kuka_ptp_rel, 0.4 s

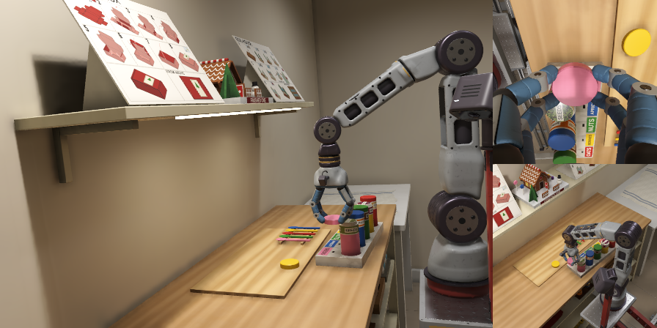R joints -10 -7 130 -2 57 14, 628 50 156, 1 -3 -100, 100 -5 1, 37, tips 20 -26 146, 18 27 146, -18 27 146, -18 -27 146. Torso joints 329. Base. Camera 376 1289 467, 37 -92 -11, -93 -37 -9

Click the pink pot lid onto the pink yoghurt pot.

PTP_REL {A1 11.30, A2 -4.03, A3 4.12, A4 2.14, A5 -0.23, A6 -11.86}
GRIP(22.3)
